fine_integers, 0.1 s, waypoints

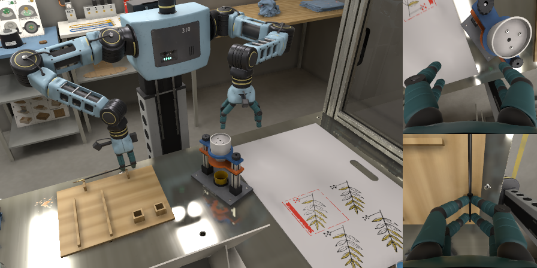R 302 -316 59, 0 3 -100, -99 12 0, 0, tips 19 -8 131, 19 9 131, -19 8 131, -19 -8 131. L 485 34 219, 0 0 -100, -47 -88 0, 100, tips 18 58 131, 19 -58 131, -19 -57 131, -19 58 131. Base. Camera 1208 -498 794, -72 39 -57, 49 87 -4
30248,-31596,5923,-20697,23359,358,16,1854,-774,13063,1857,862,13116,-1857,838,13082,-1857,-796,13051,48491,3359,21874,-30487,7562,-19,10008,1836,5826,13133,1857,-5802,13115,-1857,-5743,13137,-1857,5767,13128,0,0,0

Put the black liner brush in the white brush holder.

32023,-29343,14632,-18321,20636,4498,0,1854,-308,12863,1857,56,12801,-1857,124,12778,-1857,39,12689,48437,3420,21901,-30481,7533,18,10049,1839,5845,13128,1857,-5833,13108,-1857,-5778,13128,-1857,5803,13120,17,-1,0
